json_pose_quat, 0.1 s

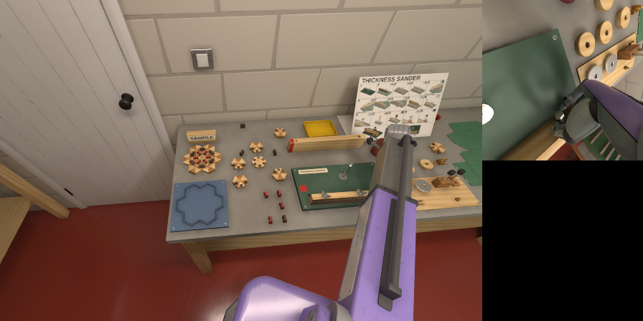R 643 -167 47, -71 25 -67, 33 -72 -61, 11, tips 15 26 122, 15 69 123, 6 36 87, -8 31 79, -18 32 70. Base. Camera 27 195 831, 57 20 -80, 33 -94 0
{"arm": {"position": [0.643, -0.167, 0.047], "rotation": [0.247, -0.868, -0.281, 0.326], "gripper": 0.011, "thumb": [0.015, 0.026, 0.122], "index": [0.015, 0.069, 0.123], "middle": [0.006, 0.036, 0.087], "ring": [-0.008, 0.031, 0.079], "little": [-0.018, 0.032, 0.070]}, "base": [0.000, 0.000, 0.000]}

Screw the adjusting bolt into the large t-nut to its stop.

{"arm": {"position": [0.644, -0.167, 0.046], "rotation": [0.280, -0.856, -0.283, 0.330], "gripper": 0.008, "thumb": [0.015, 0.030, 0.122], "index": [0.015, 0.065, 0.123], "ring": [-0.008, 0.031, 0.078], "little": [-0.018, 0.033, 0.071]}}
